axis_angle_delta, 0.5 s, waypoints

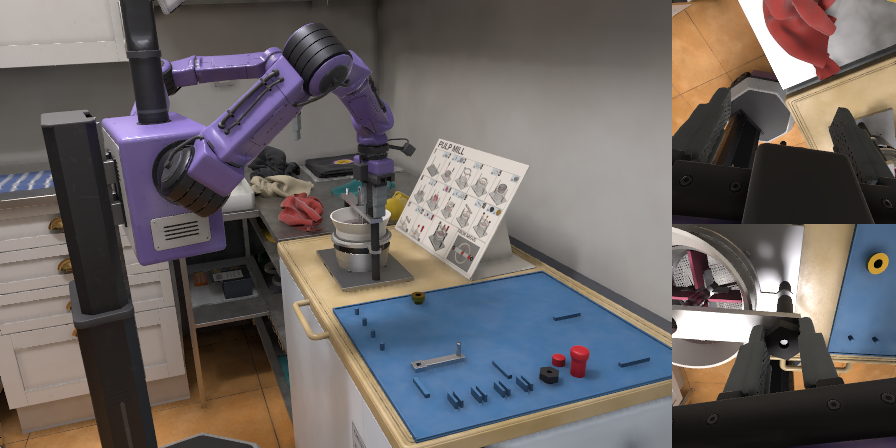R 486 -139 187, 0 1 -100, 6 -100 -1, 29. L 470 380 292, 0 0 -100, 71 -70 0, 94. Base. Camera -130 -1189 567, 42 85 -32, 89 -45 -5

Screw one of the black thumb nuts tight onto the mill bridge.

right position: -0.1 0.1 0.0; rotation: -0.01 0.00 -1.00 71.6; gripper: 0.0
left position: 0.0 0.1 0.0
base: 0.0 0.0 0.0
